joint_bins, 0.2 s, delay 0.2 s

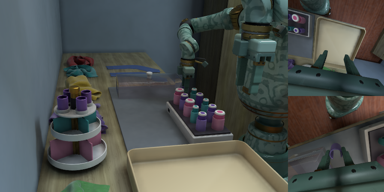R joints 71 59 -90 132 93 -98 -67, 338 -229 853, 1 0 -100, 16 99 0, 35. L joints 98 68 -69 97 148 -142 -98, 461 413 1100, 1 1 -100, 5 100 1, 53. Torso joints 318. Base. Camera 908 1020 1331, -26 -90 -36, -96 26 4

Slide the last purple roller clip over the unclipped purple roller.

142 120 127 131 144 121 192 56 128 128 128 128 128 128 128 123 128 128 128 128
